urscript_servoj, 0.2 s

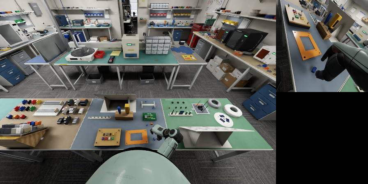R joints 44 -3 107 38 -98 -77, 417 -152 72, 0 1 -100, 76 64 1, 27, tips 19 24 148, 20 88 150, 8 52 89, -14 48 80. Torso joints 750. Base. Head 0 45. Camera 112 -1 933, 71 0 -71, 0 -100 0
servoj([0.7707, -0.0502, 1.8610, 0.6573, -1.7104, -1.3380])
rq_move(196)
set_thumb([0.019, 0.024, 0.148])
set_index([0.020, 0.088, 0.150])
set_middle([0.008, 0.052, 0.089])
set_ring([-0.014, 0.048, 0.080])
set_torso([0.750])
set_base([0.000, 0.000, 0.0000])
set_head([0.0014, 0.7854])

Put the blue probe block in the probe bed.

servoj([0.7921, -0.0482, 1.8101, 0.6454, -1.6573, -1.3579])
rq_move(195)
set_index([0.020, 0.087, 0.150])
set_middle([0.008, 0.053, 0.089])
set_ring([-0.014, 0.049, 0.079])
set_base([0.000, 0.000, 0.0001])
set_head([0.0010, 0.7871])
